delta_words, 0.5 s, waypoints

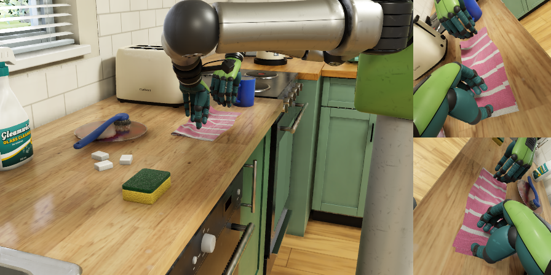R 79 346 1382, 0 100 0, -44 0 -90, 31, tips 15 23 124, 21 70 125, 4 69 125, -13 69 122, -28 72 110. L -14 348 1163, 0 100 0, -20 0 -98, 28, tips 15 -25 125, 21 -68 125, 4 -68 125, -12 -69 122, -27 -71 109. Camera 391, 0 32 95, 100 -1 0

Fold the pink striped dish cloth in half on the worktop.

R left 2 near 2 cw 21 close 7t500502501i500499500m500499500r500500500l500500500 L right 2 near 2 ccw 20 close 1t500500501i500500500r500499500
